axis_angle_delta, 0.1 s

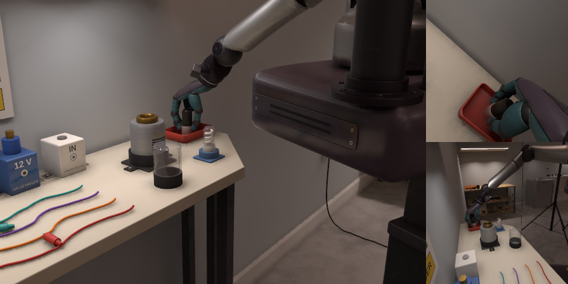R 709 -25 31, 0 0 -100, 88 48 0, 25, tips 15 27 124, 24 67 126, 6 67 124, -10 43 57, -22 41 52. Camera -376 526 386, 82 -48 -31, -50 -86 0

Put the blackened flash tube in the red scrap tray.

position: 0.0 0.0 0.0; gripper: 3.7; thumb: 0.0 -0.6 0.0; index: -0.1 0.6 -0.1; middle: 0.0 0.7 0.0; ring: 0.0 -0.1 0.2; little: 0.0 -0.1 0.2
